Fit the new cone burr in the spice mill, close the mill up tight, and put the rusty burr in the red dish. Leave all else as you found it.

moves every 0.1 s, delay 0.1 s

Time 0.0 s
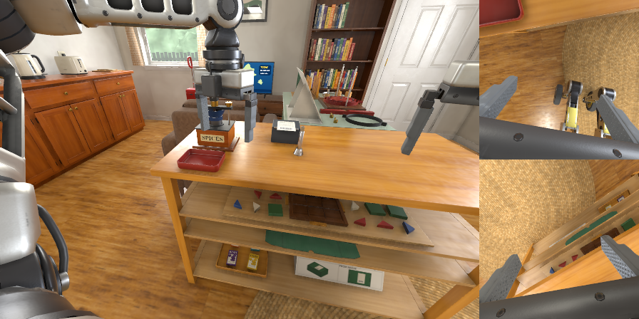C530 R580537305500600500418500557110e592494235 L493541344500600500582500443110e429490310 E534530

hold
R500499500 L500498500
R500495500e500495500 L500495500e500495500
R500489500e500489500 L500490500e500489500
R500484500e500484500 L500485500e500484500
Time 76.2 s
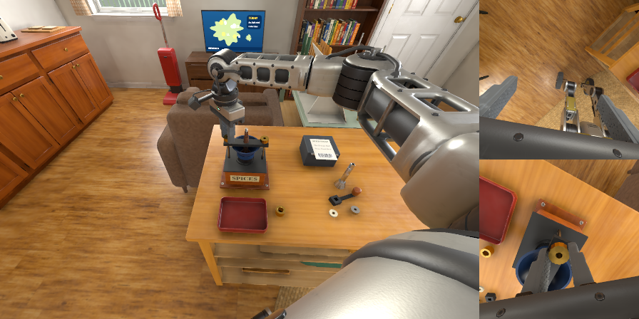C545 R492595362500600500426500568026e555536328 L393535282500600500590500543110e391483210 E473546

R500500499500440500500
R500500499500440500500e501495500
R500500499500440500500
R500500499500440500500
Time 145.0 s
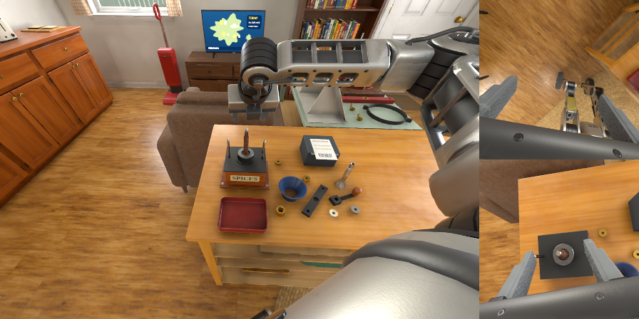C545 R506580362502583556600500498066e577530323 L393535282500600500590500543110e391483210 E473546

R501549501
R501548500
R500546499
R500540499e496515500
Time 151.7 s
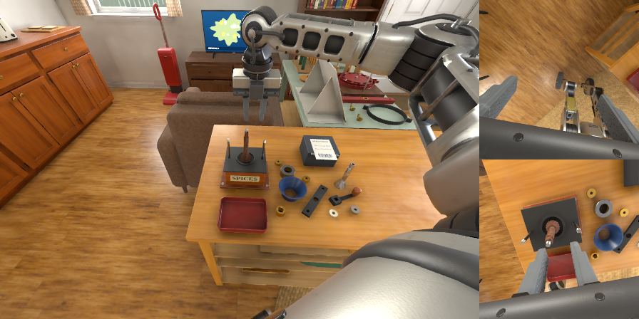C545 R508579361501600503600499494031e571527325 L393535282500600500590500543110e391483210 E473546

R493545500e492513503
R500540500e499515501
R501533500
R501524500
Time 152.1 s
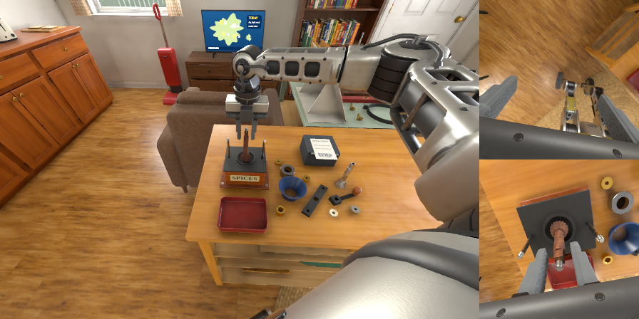C545 R506596361500600500600500493031e568532326 L393535282500600500590500543110e391483210 E473546

R500517500
R500510501
R500504500
R500501500500500500468
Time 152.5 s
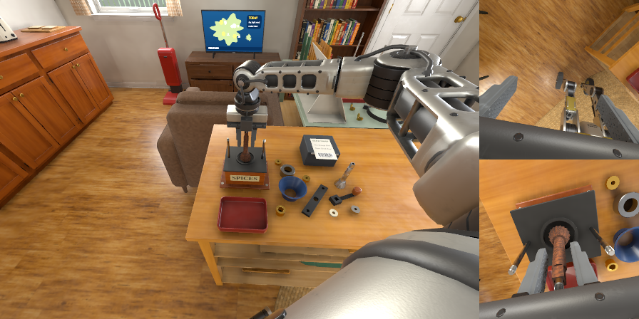C545 R506601361500600500600500493031e568534326 L393535282500600500590500543110e391483210 E473546

hold
R500500500
hold
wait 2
R500487500
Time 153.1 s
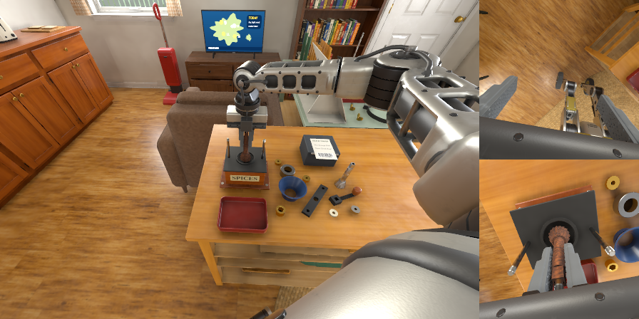C545 R506601361500600500600500493016e568534326 L393535282500600500590500543110e391483210 E473546

R500473500
R500464500
R500462500
R500461500
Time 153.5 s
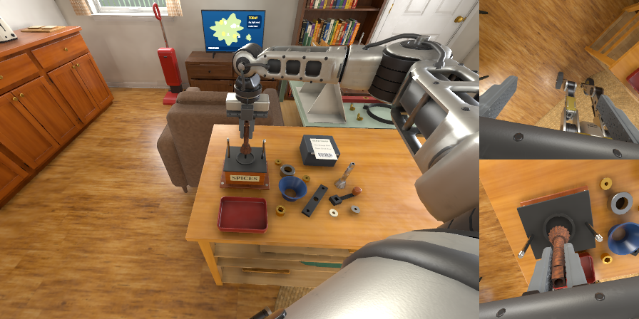C545 R506588361500600500600500493016e569529326 L393535282500600500590500543110e391483210 E473546

R500462500
R500462500
R500462499500499500500
R499460498500497500500
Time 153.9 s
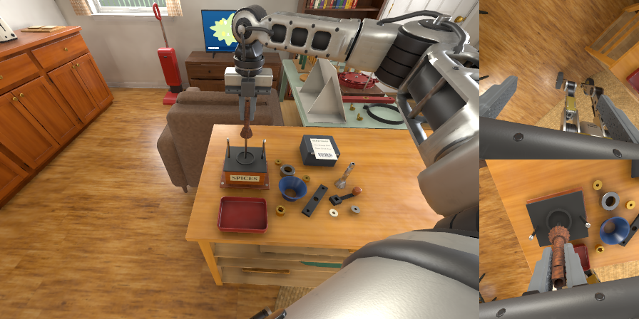C545 R506571361500600500600500494016e569523325 L393535282500600500590500543110e391483210 E473546

R499460491500495500500
R498472469500491500500
R497488447500488500500e516492494
R497500436500487500500
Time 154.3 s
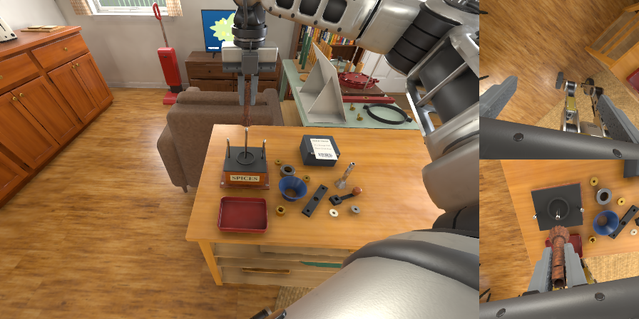C546 R505560349500600500600500506016e572518323 L393535282500600500590500543110e391483210 E473546

R497508435500487500500
R497522440499485500500
R498535448499484499500
R498549462499484500500
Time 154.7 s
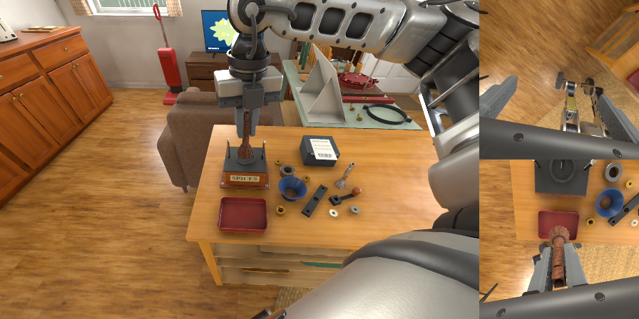C545 R504569323500600501596499528016e575521323 L393535282500600500590500543110e391483210 E473546

R499559476499485500500
R500564488499486500500e498526503
R499563496500487500500e497524502 Le500500500
R500556499500489500500e496523501
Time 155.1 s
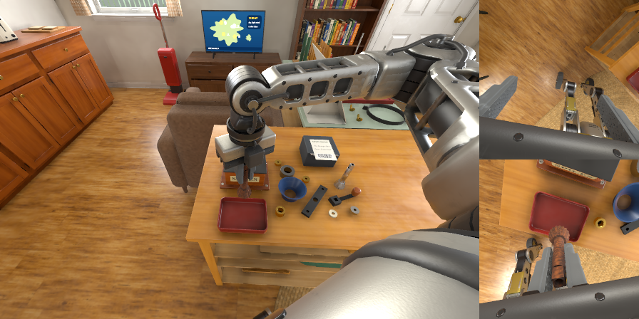C545 R503596317500600500588500547016e574533324 L393536282500600500590500543110e391484210 E473546

R500546499500492500500e497519501
R500532500500494501500
R500521500500496500500
R500509500
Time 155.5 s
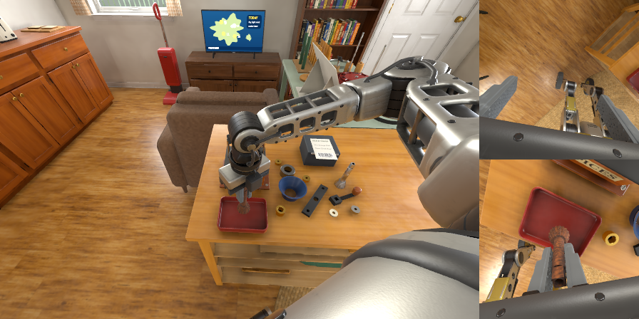C545 R503610317500600500583500556016e573538324 L393535282500600500590500543110e391483210 E473546

R500502500
hold
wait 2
R500511502
R499521504
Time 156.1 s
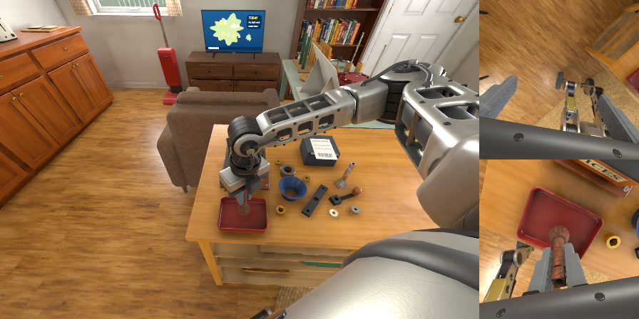C545 R503613317500600500583500556016e573539324 L393535282500600500590500543110e391483210 E473546

R499522503
R499517503
R500513501
R500509500
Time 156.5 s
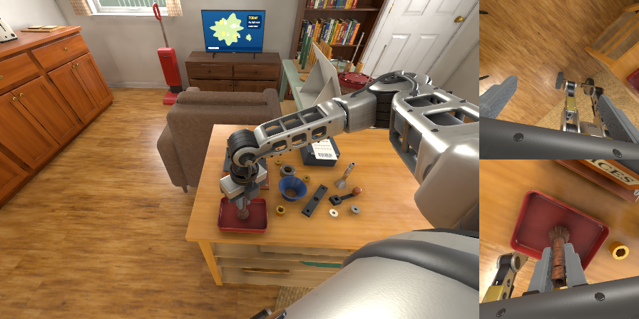C545 R503621318500600500583500556016e571543324 L393535282500600500590500543110e391483210 E473546

R500505500
hold
hold
R500500500500500500516
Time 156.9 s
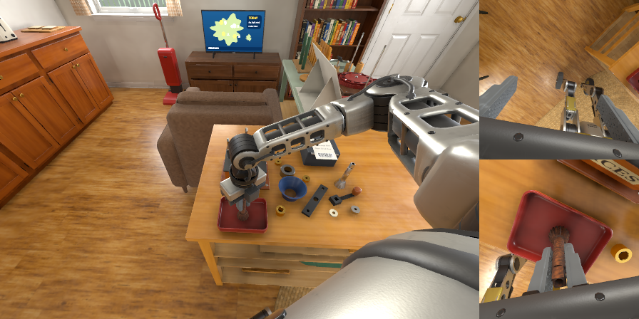C545 R503623318500600500583500556016e571544324 L393535282500600500590500543110e391483210 E473546

hold
hold
hold
R500493500
R500480500
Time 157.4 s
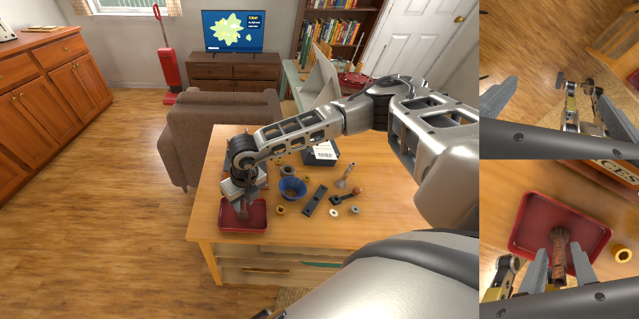C545 R503622318500600500583500556032e571544324 L393535282500600500590500543110e391483210 E473546

R500466500500501500500
R500455500500502500500
R508453503500508500503e513477497
R522458507500517500500e526477491
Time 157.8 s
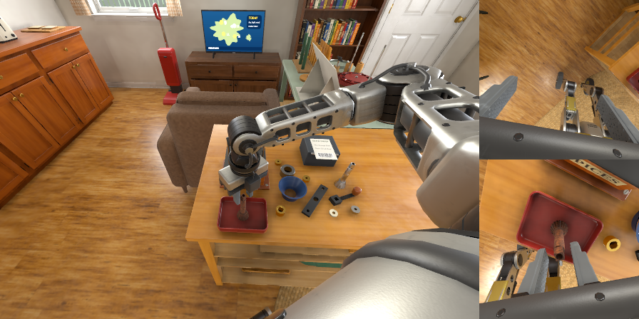C545 R503606319500600500584500554032e575536324 L393535282500600500590500543110e391483210 E473546

R538471513500522500500
R551487518500522500500
R558498520499522500500
R559501521499521500500
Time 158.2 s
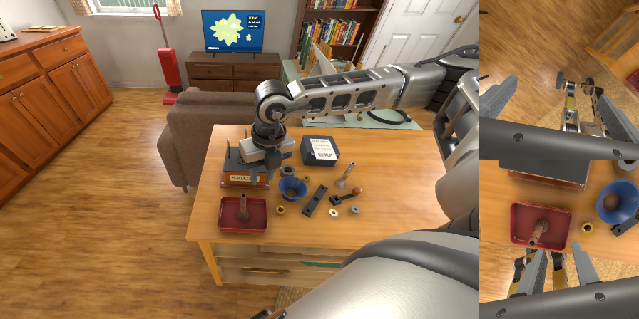C545 R521596324500600500597500525035e595532312 L393535282500600500590500543110e391483210 E473546

R559501521500521499500
R559500521500521499500
R560500521500521500500
R560500521500521500500
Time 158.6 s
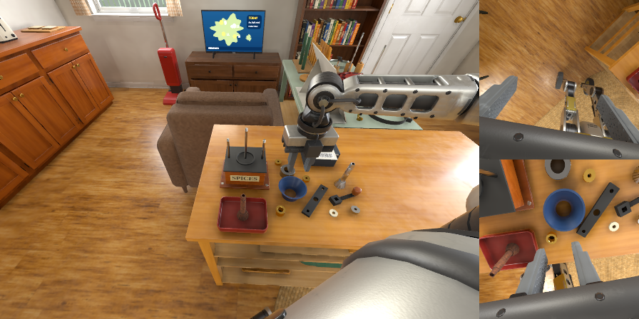C545 R547596333499600500600501493035e611533295 L393535282500600500590500543110e391483210 E473546

R559500521500521499500
R558500521500521499500
R558501521500521499500
R558500520501520499500
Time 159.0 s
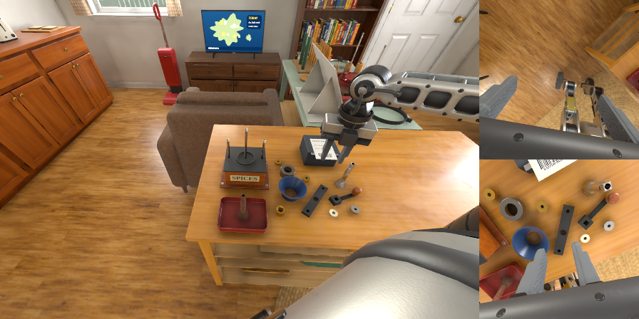C545 R573597342499600500592500462035e616532284 L393535282500600500590500543110e391483210 E473546

R551504517501519500500
R538511514500518500500
R523517509500514499500
R509518504500508499500
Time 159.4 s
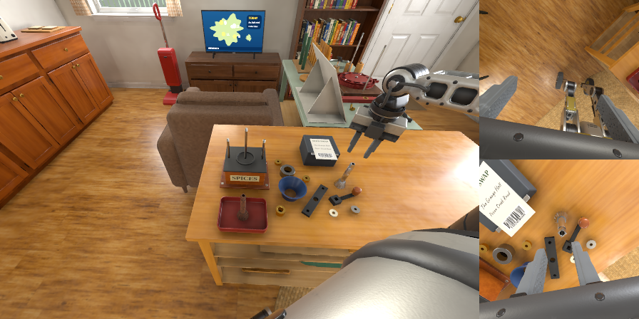C545 R593600348499600500578500438035e617532282 L393535282500600500590500543110e391483210 E473546

R502512501500504500500
R500505500500502500500
hold
R499500500
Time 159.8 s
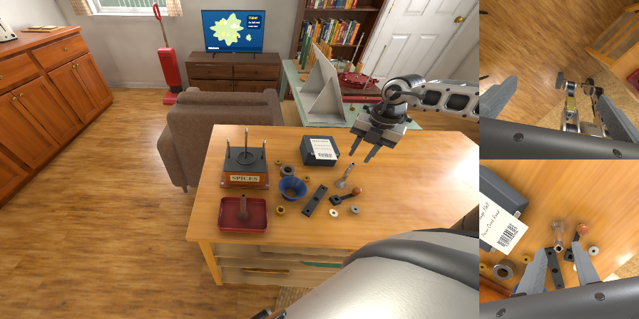C545 R594604349500600500574500433035e617532282 L393535282500600500590500543110e391483210 E473546

hold
hold
R497510498
R495520496
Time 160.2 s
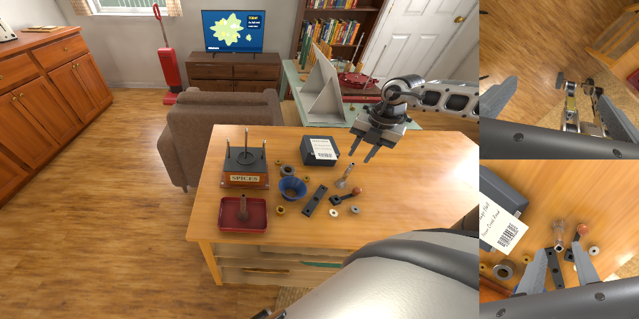C545 R594606348500600500574500433035e617532283 L393535282500600500590500543110e391483210 E473546

R496524497
R499523499
R500523500
R500523500
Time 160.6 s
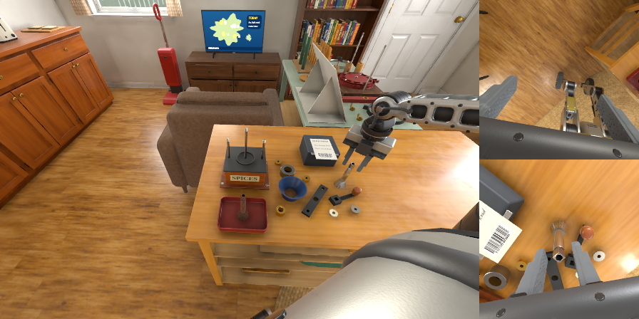C545 R593616348500600500574500433035e615533286 L393535282500600500590500543110e391483210 E473546

R500520500
R500515500
R500508500
hold
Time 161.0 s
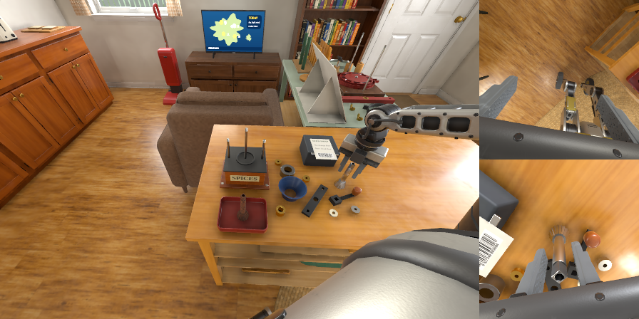C545 R593623348500600500574500433035e614533288 L393535282500600500590500543110e391483210 E473546

hold
R500500500500500500465
hold
hold
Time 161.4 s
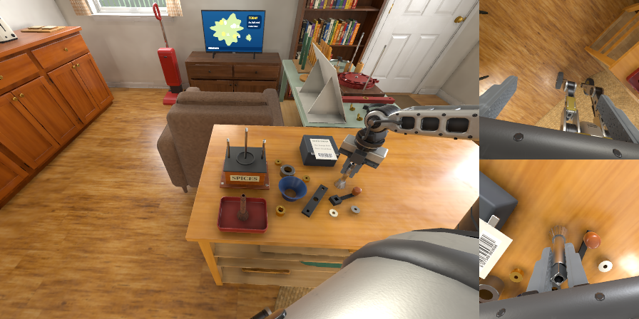C545 R593623348500600500574500433015e614533288 L393535282500600500590500543110e391483210 E473546

hold
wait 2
R500486500500497500500
R500470500500494500500
R499453500501489500500
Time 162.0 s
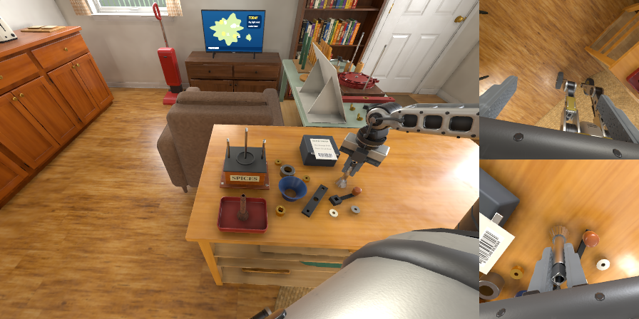C546 R593617348500600500577500437015e615532286 L393535282500600500590500543110e391483210 E473546

R499443500500484500500
R499437500500481500500
R498436500500480500500
R492437501500478500500
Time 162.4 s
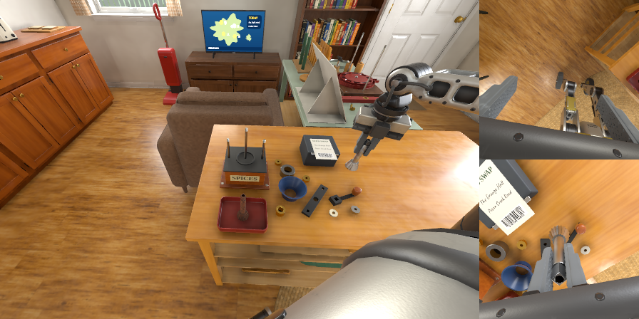C545 R592591347500600500591500459015e618531280 L393535282500600500590500543110e391483210 E473546

R484439503500477500500
R473444504500475500500
R462451505500474500500
R452462507500474500500
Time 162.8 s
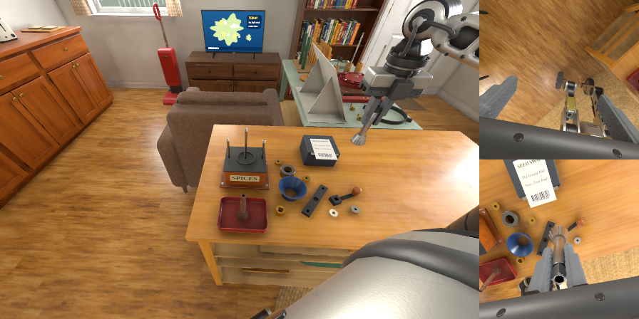C545 R581566349500600500600500495015e614530288 L393535282500600500590500543110e391483210 E473546

R444473509500475500500
R440485509500476500500e472495538
R438492509500478500500e469493536
R437497509500480501500e465493535
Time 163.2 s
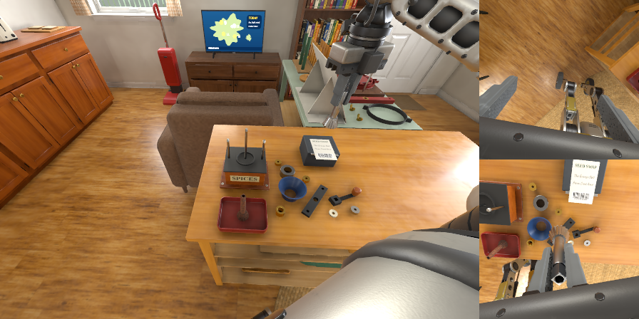C545 R556559353501600500595499531015e603530305 L393536282500600500590500543110e391483210 E473546

R437499509500481501500
R437499509500481500500
R437500509500481500500e454492529
R437500508500481500500e453488524
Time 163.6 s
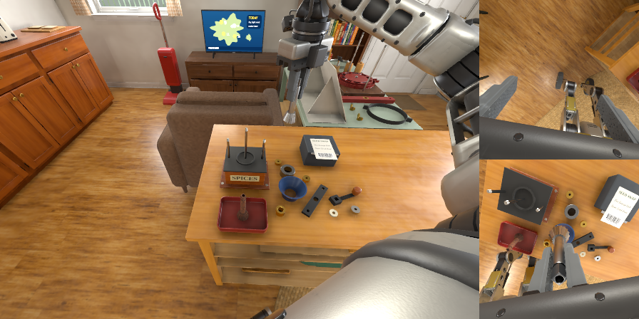C545 R529558358500600500582500557015e585526319 L393535282500600500590500543110e391483210 E473546

R441500508501481501500e453490520
R452506507501483501500
R466514505500485500500
R483517503500490500500
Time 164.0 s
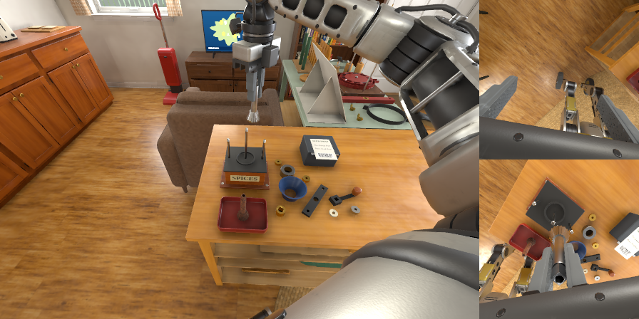C545 R508561361500600500564500577015e568524326 L393535282500600500590500543110e391483210 E473546

R495516501500494501500
R501509500
hold
hold
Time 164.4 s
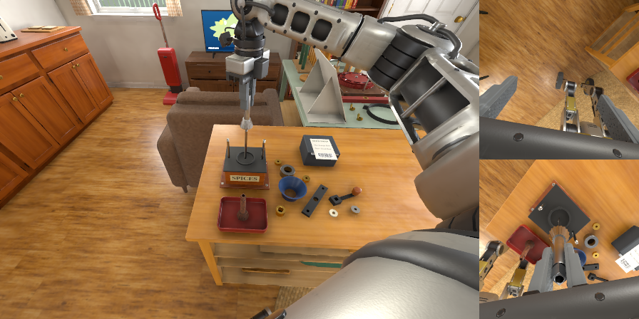C545 R506566361499600500560500580015e567526326 L393535282500600500590500543110e391483210 E473546

hold
R500500499
R500502499
R500504500
R500504500
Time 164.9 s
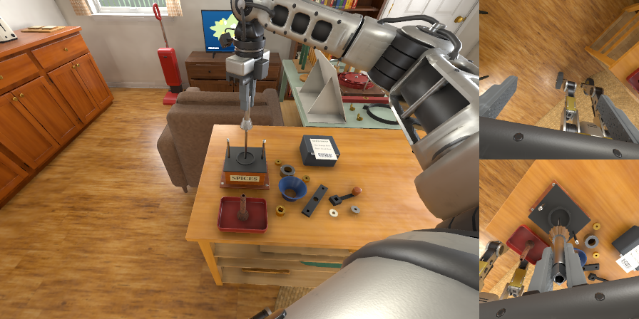C545 R506567361500600500560500580015e568527326 L393535282500600500590500543110e391483210 E473546

R500504500
R500504499
R500504499
R500504500
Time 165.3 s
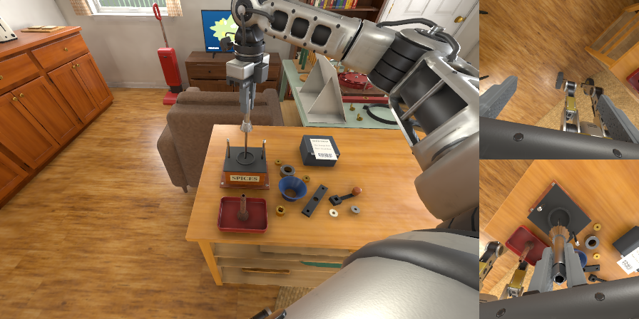C545 R506569361500600500560500580015e568528326 L393535282500600500590500543110e391483210 E473546

R500504500
R500504500
R500503500
hold
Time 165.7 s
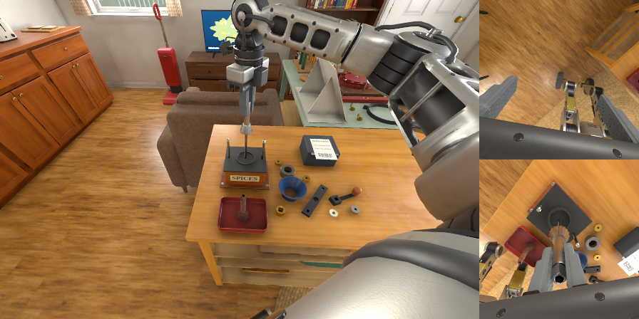C545 R506571361500600500560500580015e568529326 L393535282500600500590500543110e391483210 E473546

hold
hold
R500510500
R500521500
R500527499
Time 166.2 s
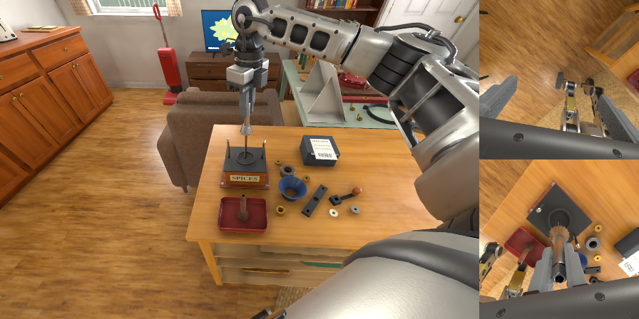C545 R506574361500600500560500580015e568531326 L393535282500600500590500543110e391483210 E473546

R500526500
R500526500
R500527500
R500527500
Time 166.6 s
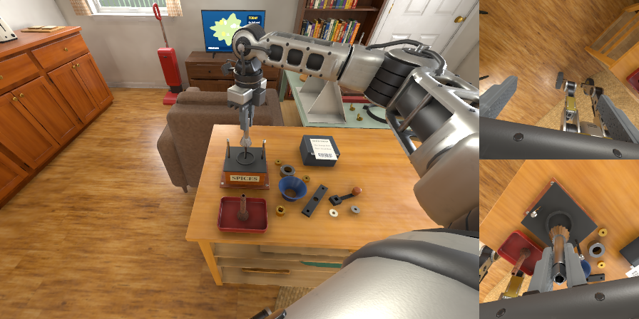C545 R506586361500600500560500580015e569536326 L393535282500600500590500543110e391483210 E473546

R500526500
R500522499
R500519499
R500513500
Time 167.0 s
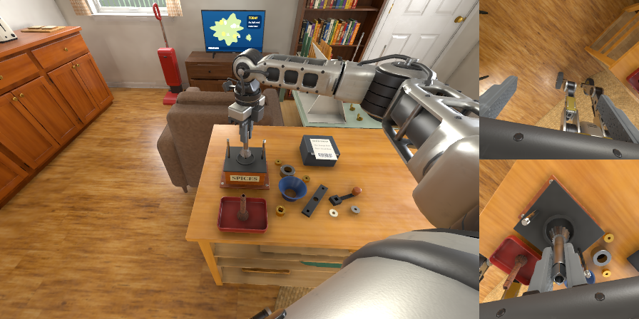C545 R506597361500600500560500580015e569540325 L393535282500600500590500543110e391483210 E473546

R500508500
R500504500
hold
hold
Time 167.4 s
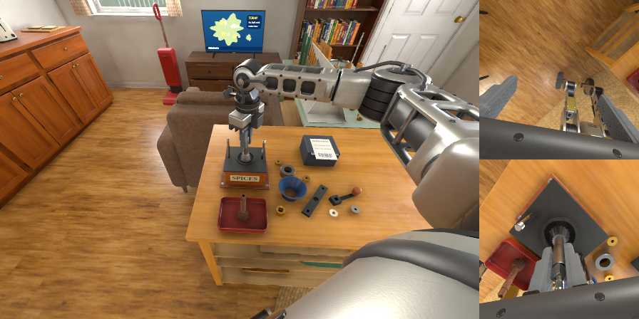C545 R506600361500600500560500580015e569541325 L393535282500600500590500543110e391483210 E473546

R500500500500500500519
hold
hold
hold
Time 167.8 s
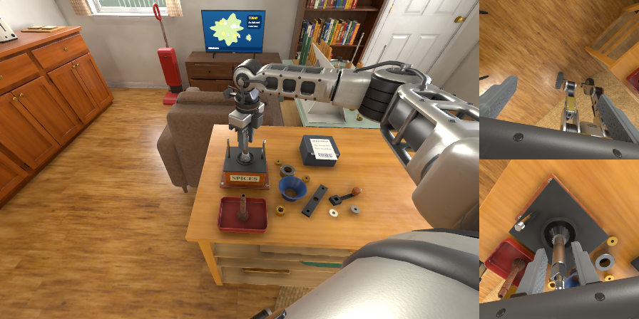C545 R506600361500600500560500580034e569541325 L393535282500600500590500543110e391483210 E473546

R500493500
R500480500
R500468500
R500462499
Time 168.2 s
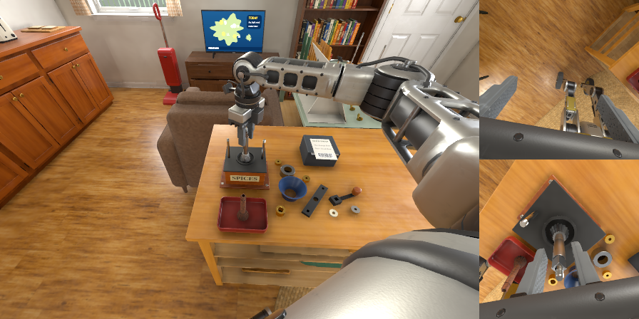C545 R506593361499600500560500580034e569538325 L393535282500600500590500543110e391483210 E473546

R503458500501502501532
R507456500503507503500e513481497
R522465500505511505500e529486490
R543483499507514507500e550495479
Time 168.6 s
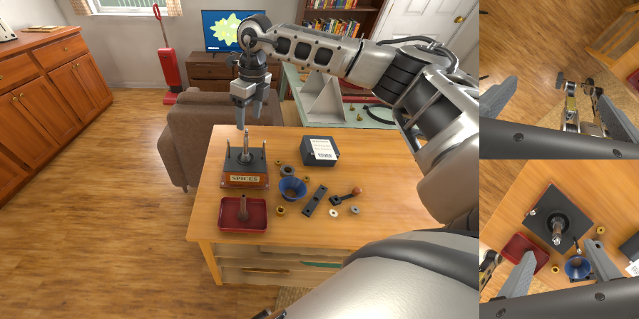C545 R511576361495600505567499574066e576531324 L393535282500600500590500543110e391483210 E473546

R558499499508516508500
R562508499509518509500
R556519500510519508500
R547534501512521508500
